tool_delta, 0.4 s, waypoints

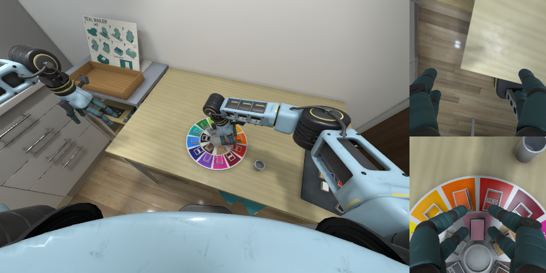R 127 561 333, 42 90 -8, -19 0 -98, 29, tips 19 -23 131, 19 23 131, -19 23 131, -19 -22 131. L -422 415 339, 0 100 0, 100 0 -5, 112, tips 19 66 131, 19 -66 131, -19 -66 131, -19 66 131. Base. Camera 610, 0 85 52, 100 0 0

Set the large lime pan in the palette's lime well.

R578524500496500510500t500500500i500500500m500500500r500500500 L500500500 B500500500
